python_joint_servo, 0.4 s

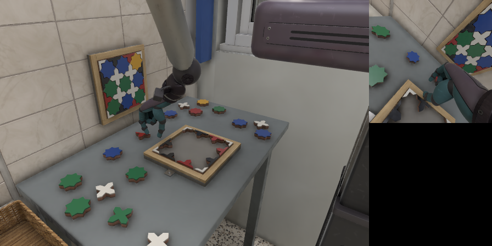R joints -30 83 -23 109 -12 -47 36, 470 58 65, -1 1 -100, 99 16 0, 19, tips 15 23 124, 15 71 126, 6 43 74, -10 41 66, -22 39 59. Torso joints 972. Base. Camera -7 540 449, 52 -71 -47, -81 -59 -1
arm.servo_j([-0.526, 1.452, -0.406, 1.902, -0.201, -0.828, 0.630])
arm.gripper.move(0.019)
arm.move_thumb(0.015, 0.023, 0.124)
arm.move_index(0.015, 0.071, 0.126)
arm.move_middle(0.006, 0.043, 0.074)
arm.move_ring(-0.010, 0.041, 0.066)
arm.move_little(-0.022, 0.039, 0.059)
torso.move(0.972)
base.move(0.000, 0.000, 0.000)

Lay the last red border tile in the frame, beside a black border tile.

arm.servo_j([-0.355, 1.526, -0.443, 1.597, -0.528, -0.750, 0.684])
arm.gripper.move(0.018)
arm.move_thumb(0.016, 0.023, 0.124)
arm.move_index(0.015, 0.070, 0.126)
arm.move_little(-0.021, 0.039, 0.059)
